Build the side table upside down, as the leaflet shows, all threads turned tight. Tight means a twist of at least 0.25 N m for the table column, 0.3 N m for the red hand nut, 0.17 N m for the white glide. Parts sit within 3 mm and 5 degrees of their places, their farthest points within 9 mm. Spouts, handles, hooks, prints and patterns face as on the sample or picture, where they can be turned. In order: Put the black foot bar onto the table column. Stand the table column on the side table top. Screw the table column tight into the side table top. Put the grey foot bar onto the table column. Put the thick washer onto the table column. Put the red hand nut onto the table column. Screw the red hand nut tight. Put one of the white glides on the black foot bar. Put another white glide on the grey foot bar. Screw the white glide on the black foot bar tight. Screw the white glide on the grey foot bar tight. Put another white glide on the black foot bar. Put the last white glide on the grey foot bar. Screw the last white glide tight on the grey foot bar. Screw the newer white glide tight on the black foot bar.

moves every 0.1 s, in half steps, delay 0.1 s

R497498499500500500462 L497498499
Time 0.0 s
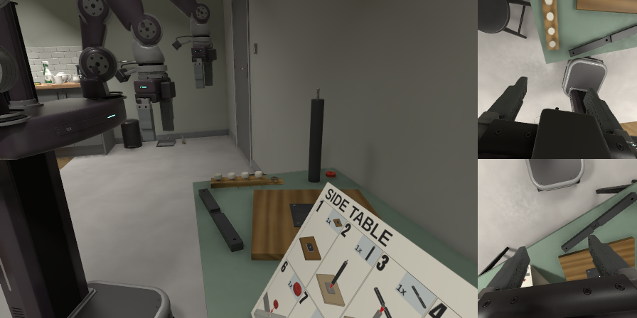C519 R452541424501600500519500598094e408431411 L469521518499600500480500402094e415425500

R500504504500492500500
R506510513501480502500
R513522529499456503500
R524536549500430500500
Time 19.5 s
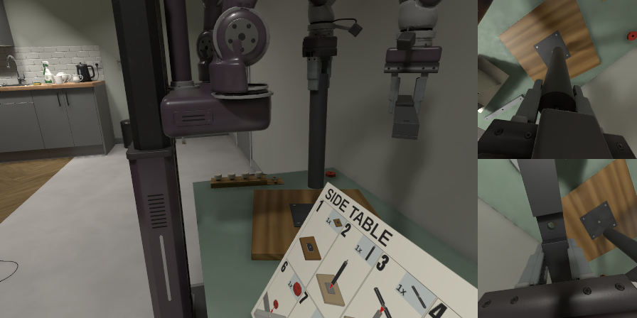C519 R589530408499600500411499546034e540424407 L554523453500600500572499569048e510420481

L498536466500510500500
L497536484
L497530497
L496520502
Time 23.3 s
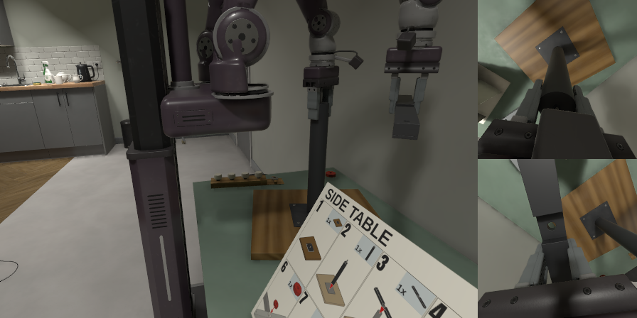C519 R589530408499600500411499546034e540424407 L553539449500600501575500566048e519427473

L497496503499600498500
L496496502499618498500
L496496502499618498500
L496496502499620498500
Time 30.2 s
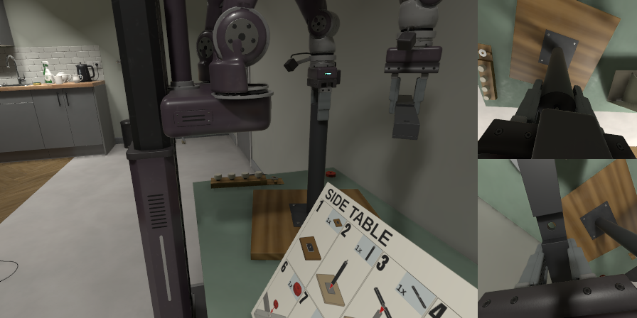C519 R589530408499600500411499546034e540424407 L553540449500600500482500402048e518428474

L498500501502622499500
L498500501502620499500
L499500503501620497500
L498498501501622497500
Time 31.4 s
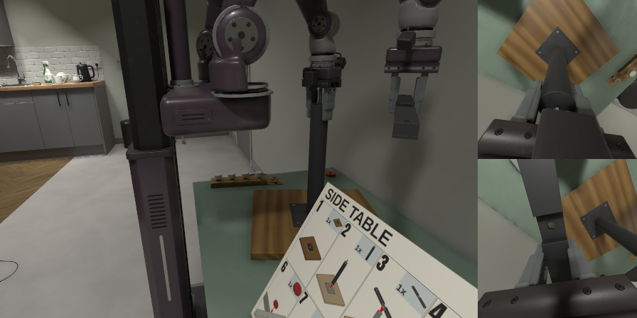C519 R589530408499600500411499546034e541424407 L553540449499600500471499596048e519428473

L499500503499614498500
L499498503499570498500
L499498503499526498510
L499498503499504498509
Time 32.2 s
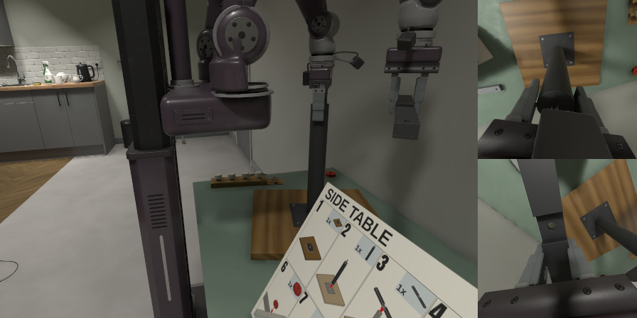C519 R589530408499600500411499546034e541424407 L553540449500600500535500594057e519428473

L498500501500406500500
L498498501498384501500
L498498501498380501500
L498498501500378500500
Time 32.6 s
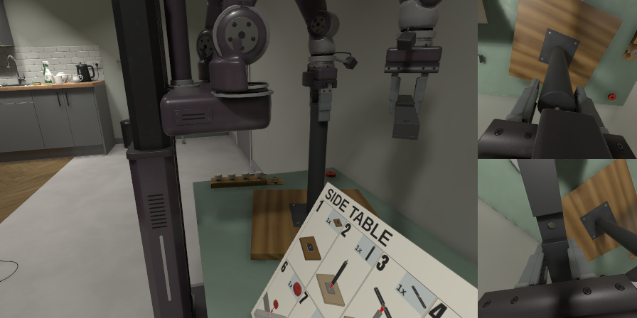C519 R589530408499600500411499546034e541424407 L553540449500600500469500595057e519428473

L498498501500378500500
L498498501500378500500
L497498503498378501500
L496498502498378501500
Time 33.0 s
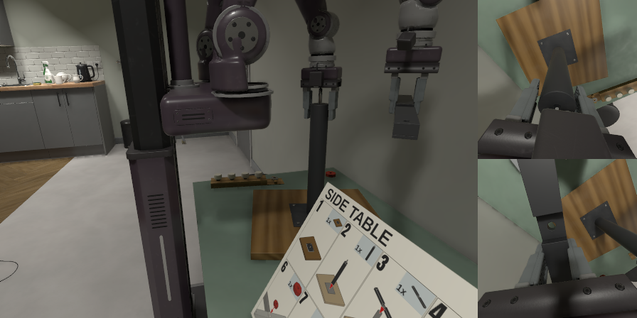C519 R589530408499600500411499546034e541424407 L553540449500600500406500535057e519428473

L498498501498378501500
L498498501500380500500
L498498501500380500500
L496498502498380501500
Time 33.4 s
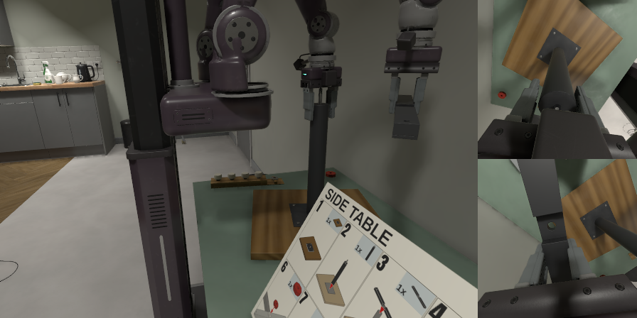C519 R589530408499600500411499546034e541424407 L553540449500600500414501450057e519428473

L496500502498378501500
L499500503498378501500
L498498501498380501500
L498498501498380501500
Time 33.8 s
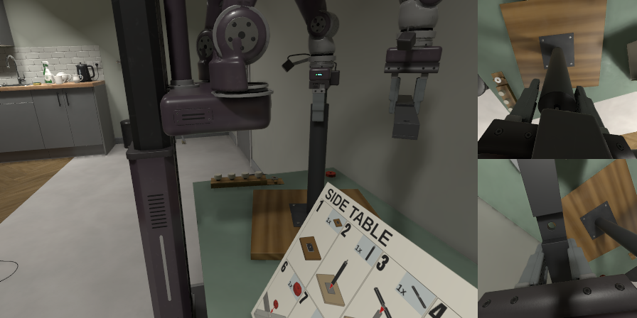C519 R589530408499600500411499546034e541424407 L554540449500600500486500401057e519428473

L496498502500378500500
L496498502500376500500
L498498501498378501500
L498498501498380501500
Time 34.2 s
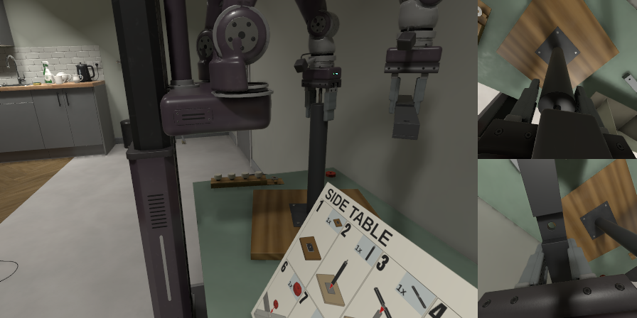C519 R589530408499600500411499546034e541424407 L553540449500600500569500427057e519428473

L498498501500388500500
L498498501500428500500
L496498502499474498500
hold
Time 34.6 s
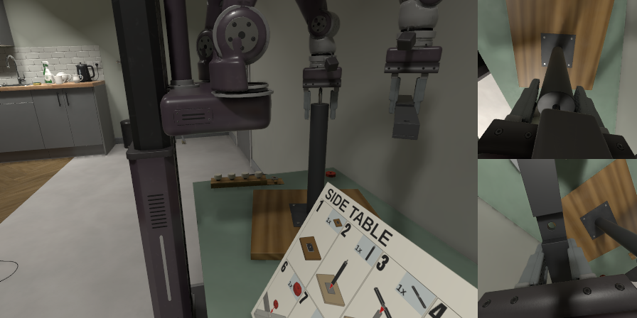C519 R589530408499600500411499546034e541424407 L553540449500600500599500483057e519428473

hold
L499500503500502500488
hold
hold
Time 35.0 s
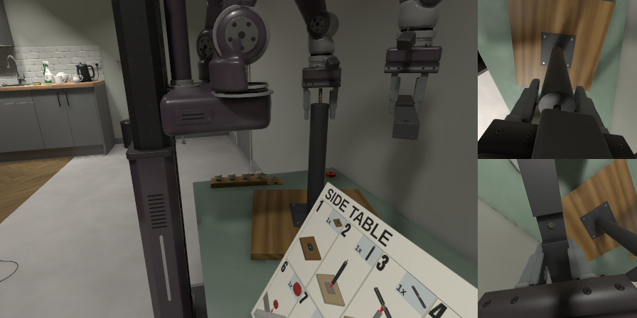C519 R589530408499600500411499546034e541424407 L553540449500600500599500484048e519428473

L498498501
L498498501500508500500
L498498501500550500500
L498498501499594498500
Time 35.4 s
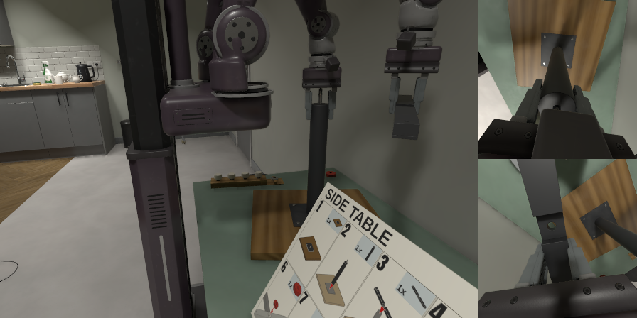C519 R589530408499600500411499546034e541424407 L553540449500600501597500477048e519428473

L498498501499616498500
L496498502499622498500
L496498502499620498500
L496498502501620497500
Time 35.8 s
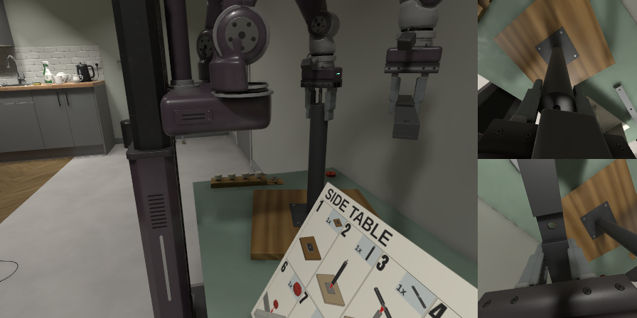C519 R589530408499600500411499546034e541424407 L553540449500600500548500412048e519428473

L496498502501622497500
L497498503500622500500
L497498503500622500500
L497498503502620499500
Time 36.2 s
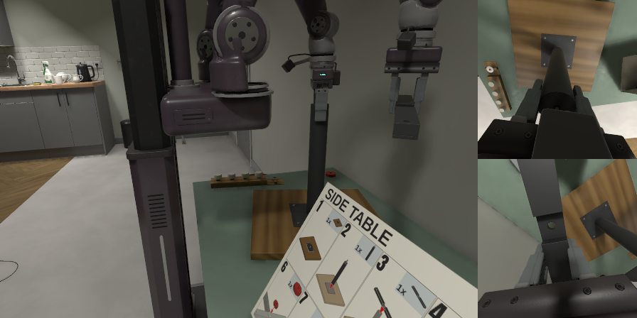C519 R589530408499600500411499546034e541424407 L553540449500600500461500408048e519428473

L497498503502620499500
L497498503502622499500
L497498503502620499500
L497498503501620497500
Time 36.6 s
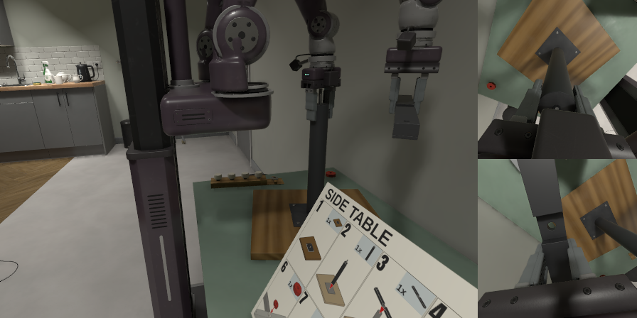C519 R589530408499600500411499546034e541424407 L553540449500600500404500473048e519428473

L498498505501620497500
L500498504501622497500
L500498504501622497500
L500498504501620497500
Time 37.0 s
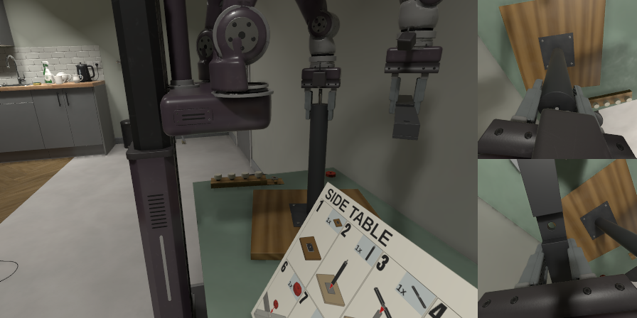C519 R589530408499600500411499546034e541424407 L553540449499600500418499558048e519428473

L499498503500622496500
L499498503500622496500
L499498503499620498500
L499498503499614498500
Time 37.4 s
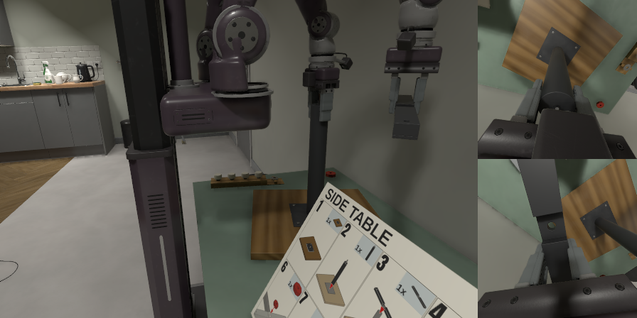C519 R589530408499600500411499546034e541424407 L553540449500600501494499600048e519428473

L499498503499572498500
L499498503499526498510
L499498503499504498508
hold
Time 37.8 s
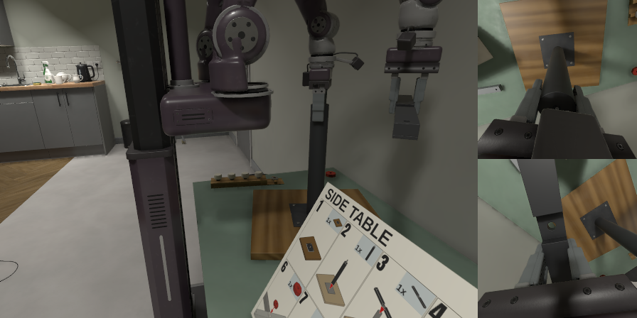C519 R589530408499600500411499546034e541424407 L553540449500600500537500593058e519428473

hold
L496498502500492500500
L498498501500450500500
L498498501498406501500
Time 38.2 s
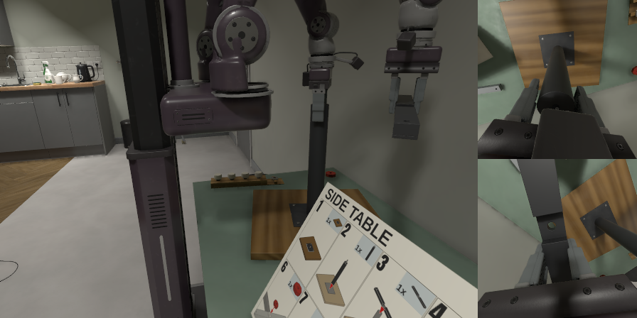C519 R589530408499600500411499546034e541424407 L553540449500600500530500595056e519428473

L496500502498384501500
L496500502500378500500
L498498501500380500500
L498498501498378501500
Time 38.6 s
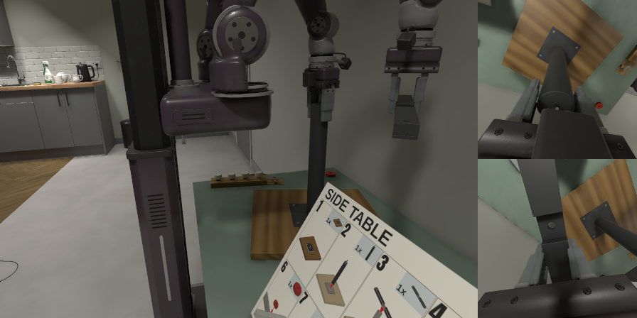C519 R589530408499600500411499546034e541424407 L553540449500600500449500586056e519428473

L496498502498380501500
L496498502500378500500
L498498501500380500500
L498498501498380501500
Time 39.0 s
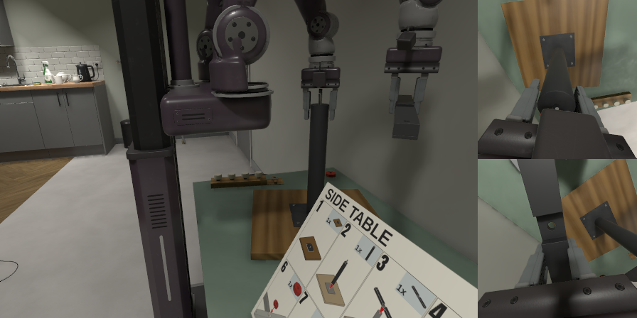C519 R589530408499600500411499546034e541424407 L553540449501600500401501514056e518428473

L497500503498378501500
L497498503498378501500
L498498501498380501500
L498498501498378501500
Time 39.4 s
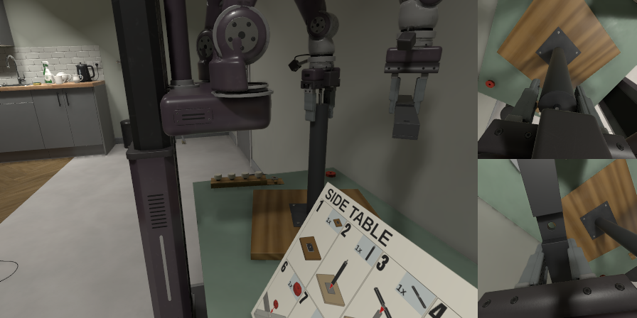C519 R589530408499600500411499546034e541424407 L553540449501600500427500432056e518428474

L498500501500378500500
L496498502500378500500
L496498502498380501500
L496498502498378501500
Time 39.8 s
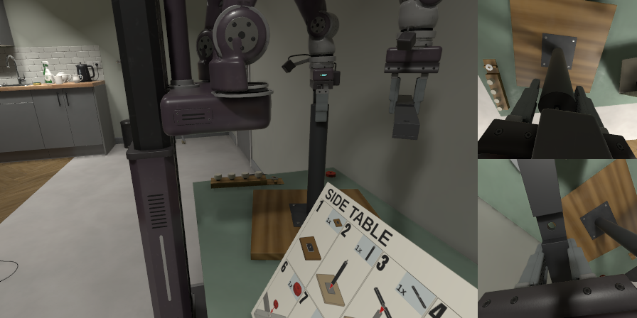C519 R589530408499600500411499546034e541424407 L553540449501600501508500400056e518428473

L498498501498380501500
L498498501498380501500
L498498501498378501500
L498500501500386500500
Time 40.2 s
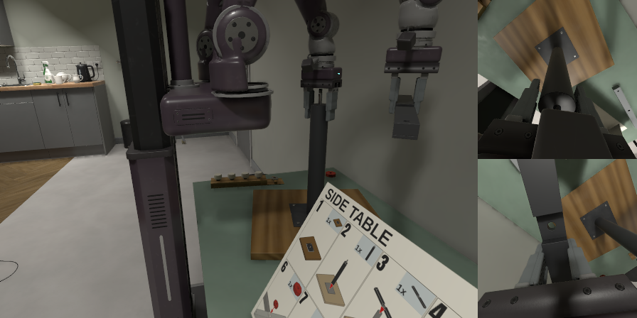C519 R589530408499600500411499546034e541424407 L553540449500600500582500443056e519428473

L498498501500428500500
L496498502499474498500
hold
L496498502500500500500
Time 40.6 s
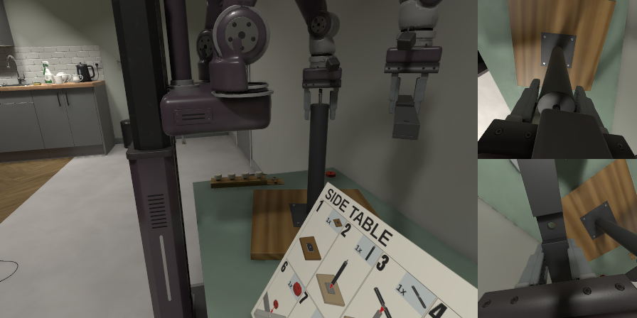C519 R589530408499600500411499546034e541424407 L553540449501600500599499484056e518428473

L498498501
hold
L499500503500500500489
hold
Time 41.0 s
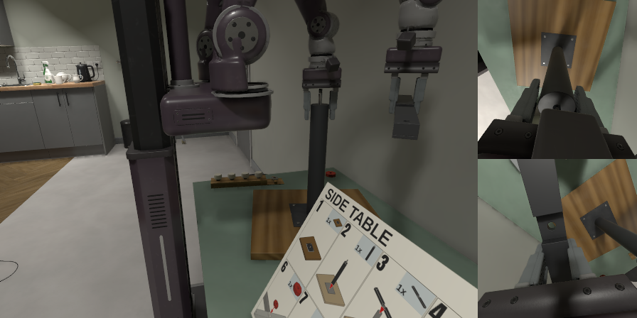C519 R589530408499600500411499546034e541424407 L553540449500600500599500484056e519428473

hold
L498498501
L498498501499510498500
L498498501499550498500
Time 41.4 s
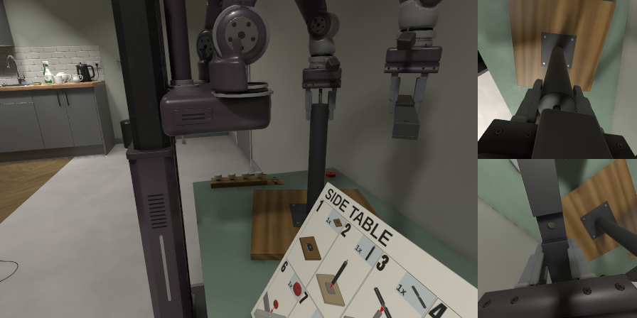C519 R589530408499600500411499546034e541424407 L553540449500600500599500483048e519428473

L498498501500594500500
L498498501500618500500
L498498501501622497500
L499498503501622497500
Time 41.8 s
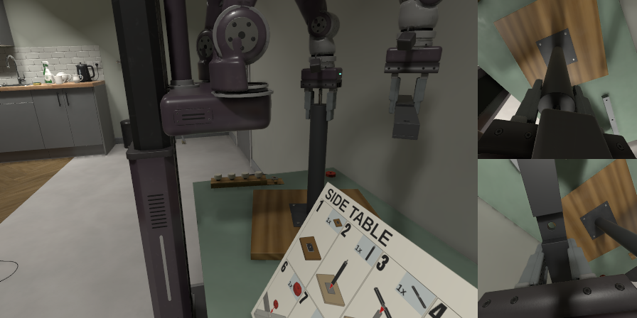C519 R589530408499600500411499546034e541424407 L553540449500600500566500425048e519428473

L497498503500622500500
L496498502500622500500
L497498503502620499500
L497498503502622499500
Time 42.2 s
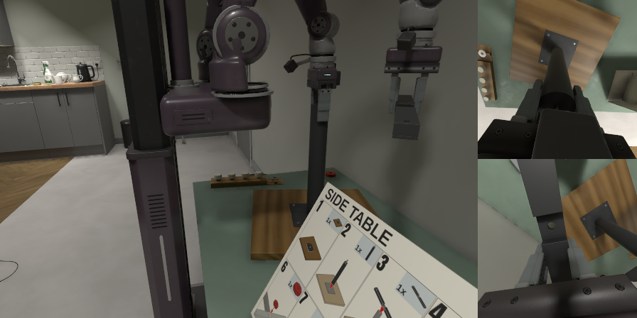C519 R589530408499600500411499546034e541424407 L553540449500600500483500402048e519428473

L497498503500622500500
L497498503500620500500
L499498503502620499500
L499498503501620497500
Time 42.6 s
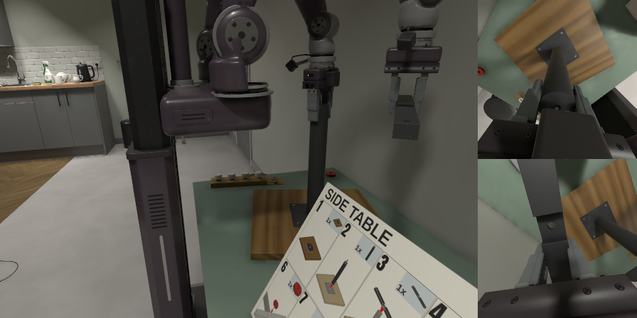C519 R589530408499600500411499546034e541424407 L553540449500600500412500452048e519428473

L499498503501620497500
L499498503501620497500
L499498503501622497500
L499498503501620497500
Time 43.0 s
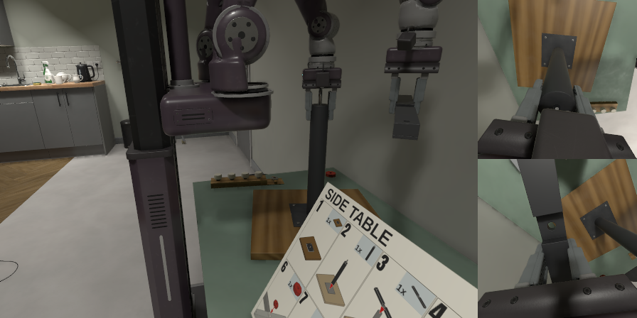C519 R589530408499600500411499546034e541424407 L553540449500600500404500528048e519428473

L499498503501622497500
L499498503501622497500
L499498503501620497500
L499498503499620498500
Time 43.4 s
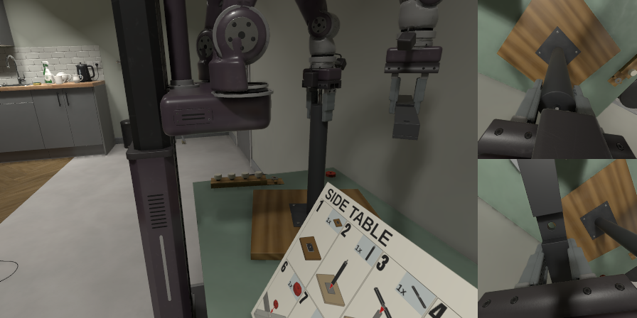C519 R589530408499600500411499546034e541424407 L553540449499600500462499592048e519428473

L499498503499614498500
L499498503499574498500
L499498503499528498509
hold
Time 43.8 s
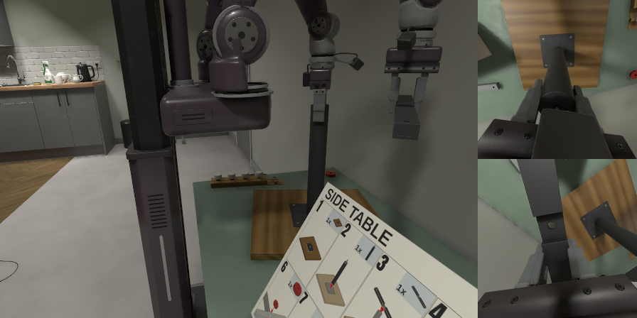C519 R589530408499600500411499546034e541424407 L553541449500600500536500593048e519428473

hold
hold
L496498502499492498500
L496498502500450500500
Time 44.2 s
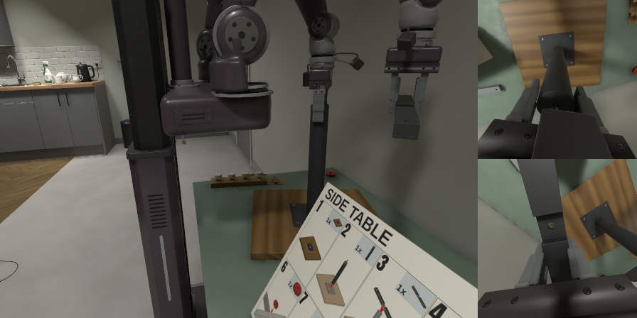C519 R589530408499600500411499546034e541424407 L554540449500600500536500593057e519428474

L498498501500406500500
L498500501500384500500
L498500501498378501500
L496498502498378501500
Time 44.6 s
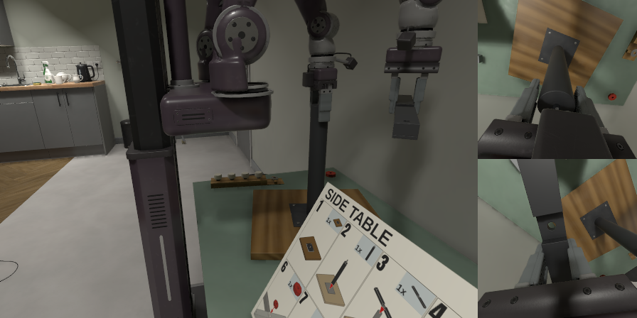C519 R589530408499600500411499546034e541424407 L553541449500600500469500595057e519428473

L496498502500378500500
L496498502500378500500
L498498501498380501500
L498498501498380501500
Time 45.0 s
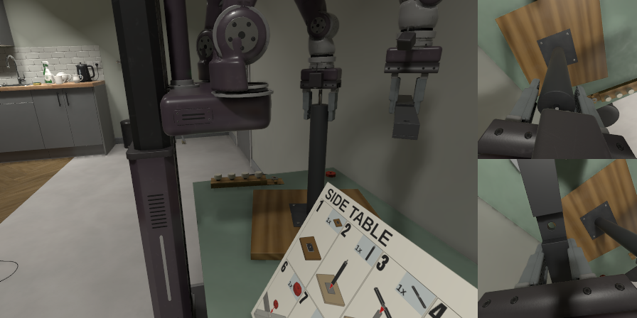C519 R589530408499600500411499546034e541424407 L553540449500600500406500535057e519428473

L498498501500378500500
L498498501500380500500
L498498501498378501500
L496500502498380501500
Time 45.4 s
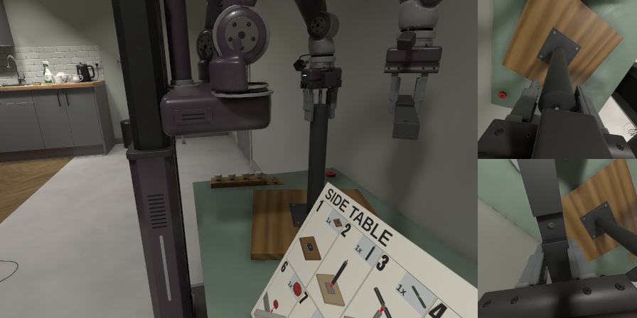C519 R589530408499600500411499546034e541424407 L553540449500600500414501450057e519428473

L497500503498378501500
L496498502498378501500
L498498501498378501500
L498498501500378500500
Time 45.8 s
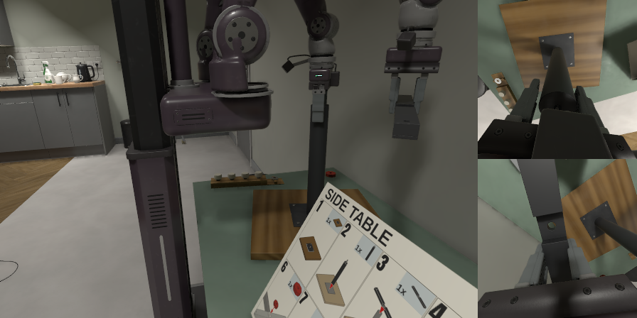C519 R589530408499600500411499546034e541424407 L553541449500600500485500401057e519428473

L498498501500378500500
L498498501498378501500
L496498502498378501500
L497498503498380501500
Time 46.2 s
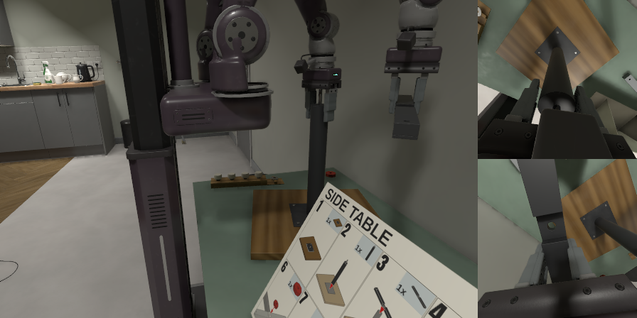C519 R589530408499600500411499546034e541424407 L553541449500600500568500427057e519428473

L498498501500386500500
L498498501500428500500
L498498501499474498500
hold
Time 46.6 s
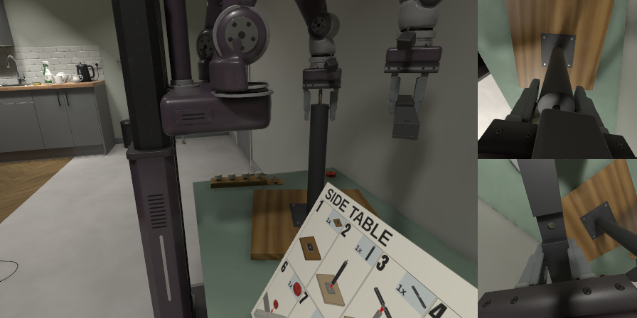C519 R589530408499600500411499546034e541424407 L553540449500600500599500483057e519428473

hold
L496500502500500500488
hold
hold
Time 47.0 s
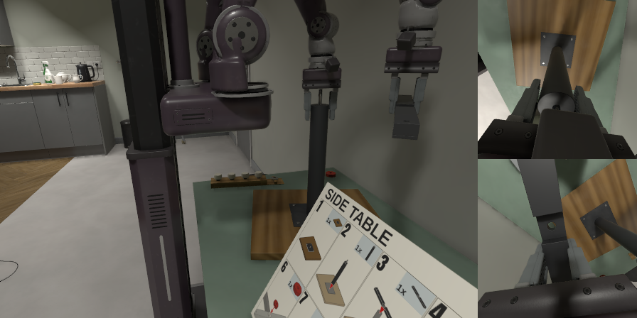C519 R589530408499600500411499546034e541424407 L553540449500600500599500484048e519428473

hold
L498498501500508500500
Re500502500 L498500501500548500500e505496498
L498500501499590498500
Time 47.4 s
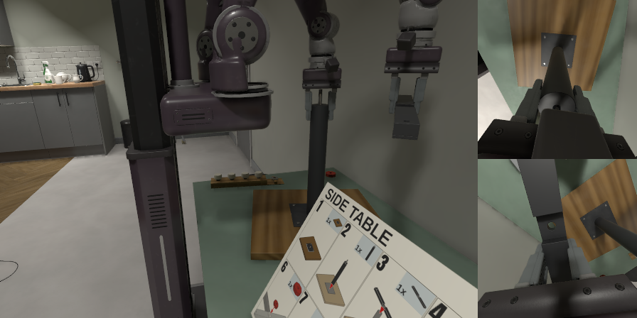C519 R589530408499600500411499546034e541424407 L553540449500600500595500470048e519428473

L496500502499610498500
L496500502501614497500
L496500502501616497500
L496500502499616498500
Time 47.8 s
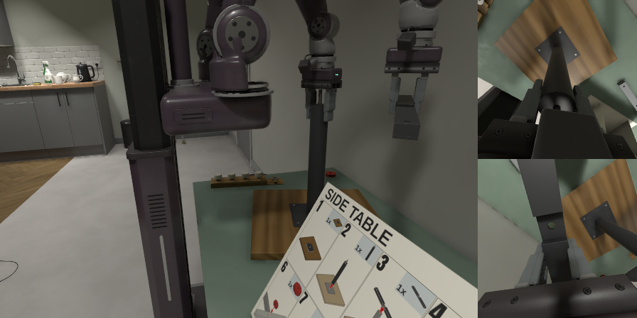C519 R589530408499600500411499546034e541424407 L553541449500600501542500409048e519428473

L496500502500614500500
L496500502500614500500
L496500502499616498500
L496500502499616498500
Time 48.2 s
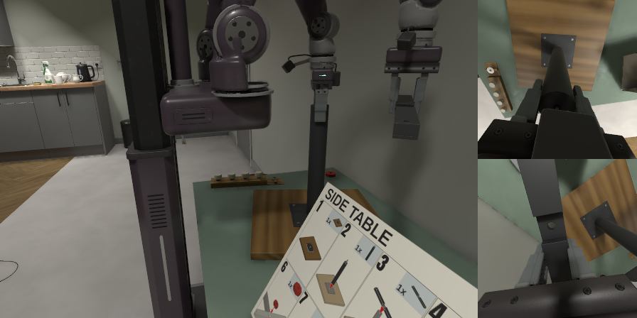C519 R589530408499600500411499546034e541424407 L553541449500600500460500408048e519428473

L496500502502616499500
L496500502502614499500
L497498503502616499500
L497498503501616497500
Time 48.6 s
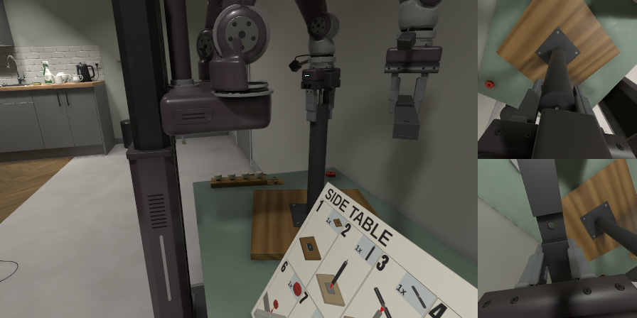C519 R589530408499600500411499546034e541424407 L553541449500600500405500470048e519428473

L497498503501616497500
L497498503501614497500
L497498503501616497500
L497498503501616497500
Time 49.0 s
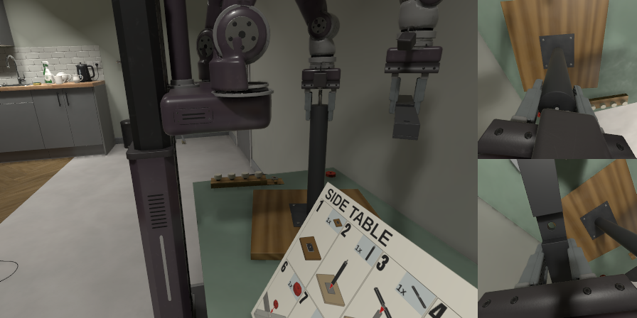C519 R589530408499600500411499546034e541424407 L553541449499600500414499552048e519428473

L497498503501616497500
L497498503501614497500
L497498503501616497500
L497498503499608498500
